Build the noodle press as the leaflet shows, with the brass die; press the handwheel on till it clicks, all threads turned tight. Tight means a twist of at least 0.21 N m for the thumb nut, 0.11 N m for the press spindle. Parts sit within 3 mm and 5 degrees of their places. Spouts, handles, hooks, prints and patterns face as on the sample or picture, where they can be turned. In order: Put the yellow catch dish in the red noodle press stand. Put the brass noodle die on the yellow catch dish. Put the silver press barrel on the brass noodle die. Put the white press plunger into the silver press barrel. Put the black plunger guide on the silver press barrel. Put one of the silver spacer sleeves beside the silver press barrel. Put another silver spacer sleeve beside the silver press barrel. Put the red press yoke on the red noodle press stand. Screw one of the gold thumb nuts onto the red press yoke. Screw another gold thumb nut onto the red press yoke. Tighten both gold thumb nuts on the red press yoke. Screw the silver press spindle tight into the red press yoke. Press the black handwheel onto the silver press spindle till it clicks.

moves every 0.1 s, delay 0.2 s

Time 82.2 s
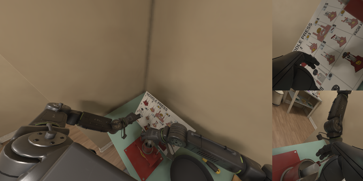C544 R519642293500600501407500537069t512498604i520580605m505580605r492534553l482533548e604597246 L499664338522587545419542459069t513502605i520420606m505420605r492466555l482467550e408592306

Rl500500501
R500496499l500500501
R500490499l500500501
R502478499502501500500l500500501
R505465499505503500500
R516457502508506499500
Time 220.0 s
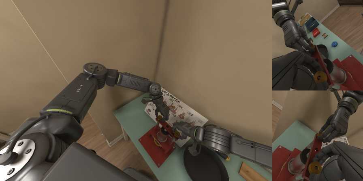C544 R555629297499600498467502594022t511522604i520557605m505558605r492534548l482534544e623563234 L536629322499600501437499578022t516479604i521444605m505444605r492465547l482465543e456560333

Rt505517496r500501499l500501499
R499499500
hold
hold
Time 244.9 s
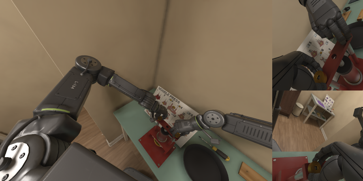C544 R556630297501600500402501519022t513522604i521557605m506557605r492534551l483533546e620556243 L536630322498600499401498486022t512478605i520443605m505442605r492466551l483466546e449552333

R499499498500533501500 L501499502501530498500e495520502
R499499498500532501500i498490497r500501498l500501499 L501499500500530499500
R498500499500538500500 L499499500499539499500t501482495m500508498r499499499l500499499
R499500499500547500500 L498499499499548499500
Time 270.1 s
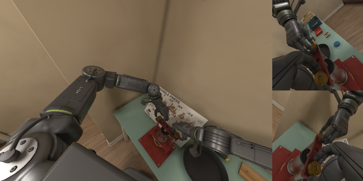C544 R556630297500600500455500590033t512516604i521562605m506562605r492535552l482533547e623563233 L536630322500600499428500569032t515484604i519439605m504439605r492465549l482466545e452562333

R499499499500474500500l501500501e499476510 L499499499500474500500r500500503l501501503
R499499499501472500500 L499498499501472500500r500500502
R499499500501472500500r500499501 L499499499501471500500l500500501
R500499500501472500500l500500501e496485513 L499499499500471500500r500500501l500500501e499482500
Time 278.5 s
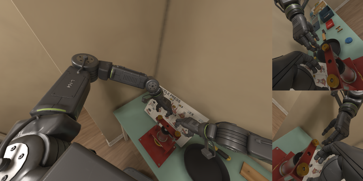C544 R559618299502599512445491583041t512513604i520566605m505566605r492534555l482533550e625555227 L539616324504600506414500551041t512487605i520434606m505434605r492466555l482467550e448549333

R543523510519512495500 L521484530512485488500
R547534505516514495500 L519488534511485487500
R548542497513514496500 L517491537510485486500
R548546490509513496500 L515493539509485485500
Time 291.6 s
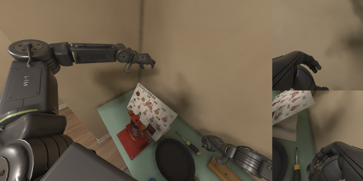C544 R598646289501600500499500600021t512522604i520556605m505554605r491536547l482535543e625563208 L518574379527579555404527508041t512487605i520434606m505434605r492466555l482467550e419534322

R457456502500475500500
R457460502500475501500
R456462503500475501500
R454465504500475501500
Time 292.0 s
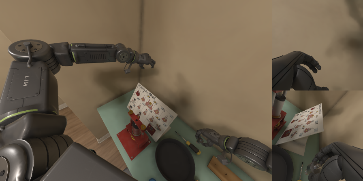C544 R584632291501600500472501596021t512522604i520556605m505554605r491536547l482535543e626557210 L518574379527579555404527508041t512487605i520434606m505434605r492466555l482467550e419534322

R452468505500475500500t501517495i498489497m500494498
R451472507500475500500
R450475509500475501500
R449477511500475501500
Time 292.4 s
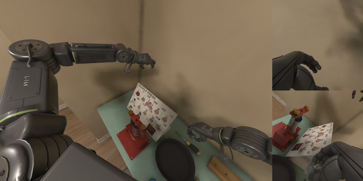C544 R570621293501600500446501584021t512522604i520556605m505555605r491536547l482535543e626551217 L518574379527579555404527508041t512487605i520434606m505434605r492466555l482467550e419534322

R448479513500475501500
R447482514500475500500
R446484516500475500500
R447487517500475501500e474492556
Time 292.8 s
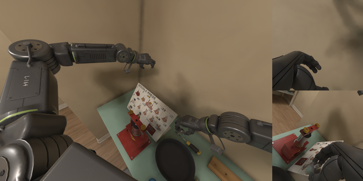C544 R553613297501600500425501566021t512522604i520556605m505555605r491536547l482535543e623546232 L518574379527579555404527508041t512487605i520434606m505434605r492466555l482467550e419534322

R447489517500475501500
R448491518501475501500
R449493518501475501500
R451495518501475501500
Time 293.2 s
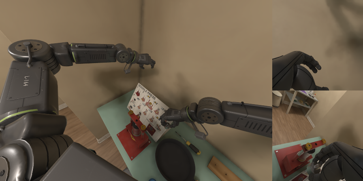C544 R537610302501600499409501542021t512522604i520556605m505555605r491536547l482535543e616543250 L518574379527579555404527508041t512487605i520434606m505434605r492466555l482467550e419534322

R453497518500476501500e463514543
R455499518500476501500
R458500517500476501500
R461502516501476500500
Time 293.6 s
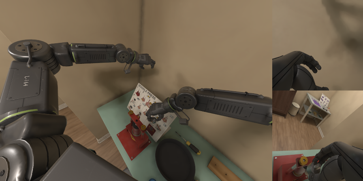C544 R521608309501600500401501515021t512522604i520556605m505555605r491536547l482535543e605546265 L518574379527579555404527508041t512487605i520434606m505434605r492466555l482467550e419534322

R465504515501476500500
R469506513501476500500
R474508512500476501500
R479510509500476501500e461518519
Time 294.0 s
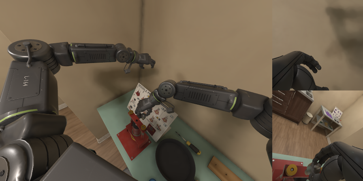C544 R508609315501600500401501488021t512522604i520556605m505555605r491536547l482535543e592552277 L518574379527579555404527508041t512487605i520434606m505434605r492466555l482467550e419534322

R484512506500476501500e465513515
R490515503501480500500e472509511
R495516501501487500500e482510506
R498514499e490507503
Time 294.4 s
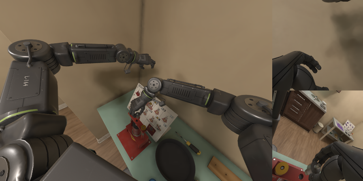C544 R502613318500600499408500461021t512522604i520556605m505555605r491536547l482535543e579558283 L518574378527579555404527508041t512487605i520434606m505434605r492466555l482467550e419534322

hold
hold
hold
hold
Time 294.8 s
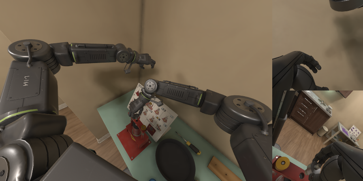C544 R501618319500600500411500454021t512522604i520556605m505555605r491536547l482535543e575560285 L518574378527579555404527508041t512487605i520434606m505434605r492466555l482467550e419534322

hold
hold
R501499498
R502499497 L502499496
R503499497
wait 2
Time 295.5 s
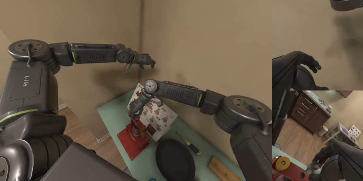C544 R501618319500600500411500454021t512522604i520556605m505555605r491536547l482535543e575560285 L518574378527579555404528508041t512487605i520434606m505434605r492466555l482467550e419534322

Rt503517495i498488496m500495498
L501499498
hold
R501502499
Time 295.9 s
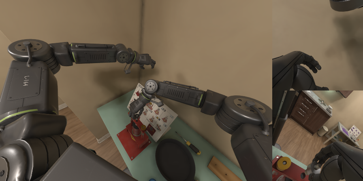C544 R501618318500600500411500454021t512522604i520556605m505555605r491536547l482535543e576560284 L518574378527579555404527508041t512487605i520434606m505434605r492466555l482467550e419534322

R501506501500501500500
R501511502
R501513501
R501513500500500499500
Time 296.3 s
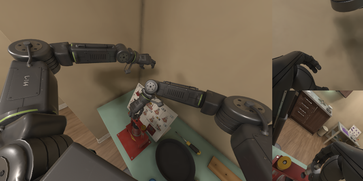C544 R501619319500600500411500454021t512522604i520556605m505555605r491536547l482535543e575561284 L518574378527579555404527508041t512487605i520434606m505434605r492466555l482467550e420534322

R501512499
R500509499
hold
hold
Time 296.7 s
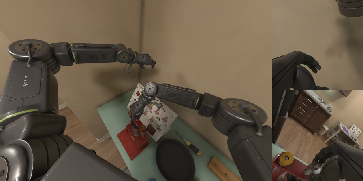C544 R501623320501600500411501455021t512522604i520556605m505555605r491536547l482535543e574564285 L518574378527579555404527508041t512487605i520434606m505434605r492466555l482467550e420534322

R501500498
R501499498
hold
hold
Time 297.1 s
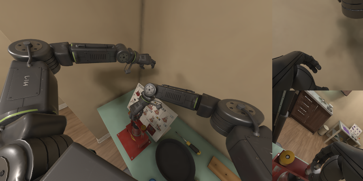C544 R501625320501600500411501455021t512522604i520556605m505555605r491536547l482535543e574565285 L518574378527579555404527508041t512487605i520434606m505434605r492466555l482467550e420534322

hold
hold
hold
R501500498500508500500t501517495i499488496m501495499
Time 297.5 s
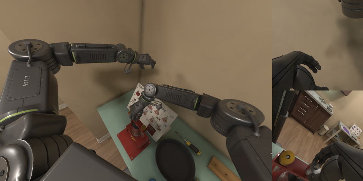C544 R501625320501600500411501455021t512522604i520556605m505555605r491536547l482535543e574565285 L518574378527579555404527508041t512487605i520434606m505434605r492466555l482467550e420534322

R501502498500516500500
R501503498500523501500e516495495
R501504498500525501500
R501503498500526501500
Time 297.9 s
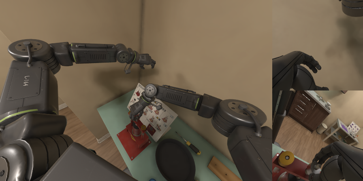C544 R501625320502600500408501461021t511522604i520556605m505555606r491536547l482535543e576564284 L518574378527579555404528508041t512487605i520434606m505434605r492466555l482467550e420534322

R501502498500526500500
R500500498500526500500
R501499498500526500500t504517495m499494498e506479499
R501499498500526501500
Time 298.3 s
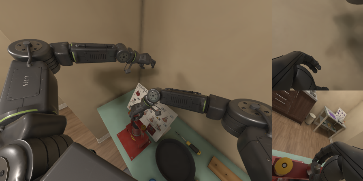C544 R501626320501600499401501489021t510522604i521555605m506555606r491536547l482535543e580561282 L518574378527579555404528508041t512487605i520434606m505434605r492466555l482467550e419534322

R501499499500525501500
R501499498500525500500
R500499498500525500500e495474501
R500499498500526500500t505517495e498485500
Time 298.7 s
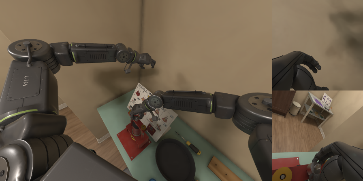C544 R501626320501600499402501518020t511522604i521555605m505555606r491536547l482535543e583554282 L518574378527579555404528508041t512487605i520434606m505434605r492466555l482467550e419534322

R500499498500526501500e505503498
R500499498500526501500e509516497
R500499498500526501500
R500499498500527500500
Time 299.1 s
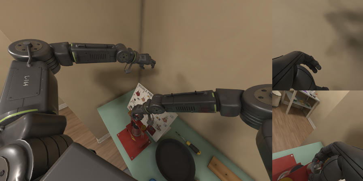C544 R502626320501600499411501545021t512522604i521555605m505555606r491536547l482535543e582548282 L518574378527579555404527508041t512487605i520434606m505434605r492466555l482467550e420534322

R500499498500527500500
R500499498500527500500
R500499498500527500500
R500499498500527500500
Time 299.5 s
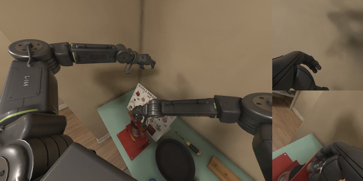C544 R501627320500600498427501568021t512522604i521555605m505555606r491536547l482535543e584555281 L518575378527579555404527508041t512487605i520434606m505434605r492466555l482467550e419534322

R500499498500526500500e492513503
R499499498500526500500
R499499498500526500500
R499499498500526500500e485506506
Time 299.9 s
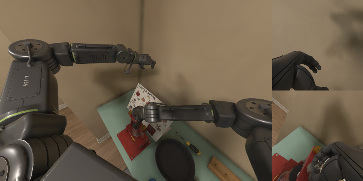C544 R501627320500600498450501587021t512522604i521555605m505555606r491536547l482535543e583560281 L518575378527579555404527508041t512487605i520434606m505434605r492466555l482467550e419534322

R499499499500525500500e483501507
R500499499500518500500
R500499499500511500500
hold
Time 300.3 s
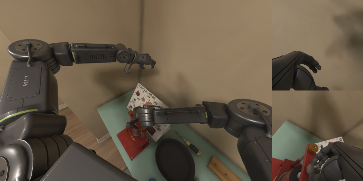C544 R501627320499600499477501597021t511522604i520555605m505555606r491536547l482535543e579562283 L518574378527579555404527508041t512487605i520434606m505434605r492466555l482467550e419534322

hold
hold
Rt506519494
Rt503510498i499494498m500498499
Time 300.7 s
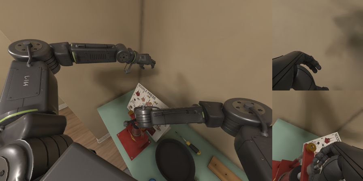C544 R501627320498600499486501599021t511521604i520555605m505555606r491536547l482535543e577562284 L518574378527579555404527508041t512487605i520434606m505434605r492466555l482467550e419534322

R499500498501500499500t499500500i500499500m500500501
R499500499501497499500t500499500i500501500m500501500
R499500499501492499500t500499500i500502500m500502500
R500499499501480499500t501499500i500503500m500502500
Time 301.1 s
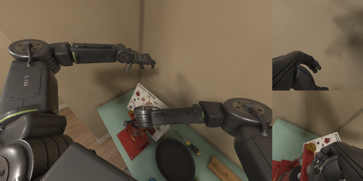C544 R501627320499600499486500599022t511520605i521555605m505555606r491536547l482535543e577562284 L518574378527579555404527508041t512487605i520434606m505434605r492466555l482467550e419534322

R501499499501465499500t501499500i500502500m500502500e517486494
R502499498500452500500
R502500498500445500500e512466495
R502499498500445501500e506465497
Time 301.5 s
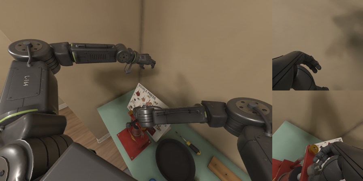C544 R501627320500600500468500595027t511518605i521558605m505557606r491536547l482535543e580560283 L518574378527579555404528508041t512487605i520434606m505434605r492466555l482467550e420534322

R501498499500449501500t501501500m500501500r500499503l500500502e498471500
R500497501501453501500m500501499l500499503e500495500 Le501503501
R500496502502452501500r500499503l500500502
R500497501501449502500l500500501
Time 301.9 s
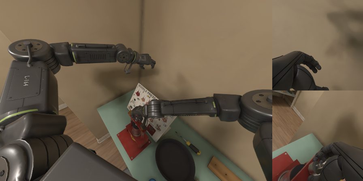C544 R501627319501600499420502560028t512518605i521558605m505559606r491536547l482535543e583551282 L518574378527579555404527508041t512487605i520434606m505434605r492466555l482467550e419534322

R500498499500445502500t500501500i499501500r500499503l500500501
R500498497499443503500r500499504
R499498496500448503500r500499502l500500501
R499498497500457502500i500499500r500500501l500500501
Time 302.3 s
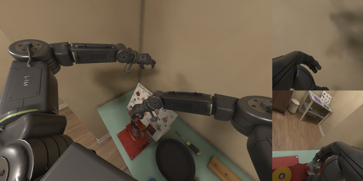C544 R502627320502600500400502509028t512519605i520559605m505559605r491534551l481534546e583559282 L518574378527579555404527508041t512487605i520434606m505434605r492466555l482467550e420534322

R499499497500471501500r500500501
Rm501500500l501500501
R501499498
Rl500500501
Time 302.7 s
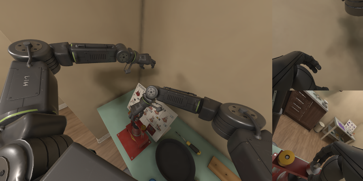C544 R501626320500600500409500460027t512519605i520559605m505559605r491534553l481534547e576568283 L518574378527579555404528508041t512487605i520434606m505434605r492466555l482467550e420534322

hold
Rr500500501
Rt500505500i500496500m500496500l501499502
Rt500506500i500495500
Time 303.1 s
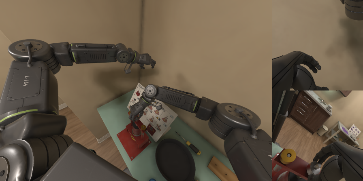C544 R501626320499600500411499455027t512519605i520559605m506559605r491534554l481534548e574568284 L518574378527579555404527508041t512487605i520434606m505434605r492466555l482467550e419534322

R501500498501502500500i499500500m500495500
R501500498501503500500t500502500i500499500m499500500
R501500498500508500500t501507498i500496499m500498499e505496499
R501500498500516500500t502512496i500493498m500496498r500500498l500500498
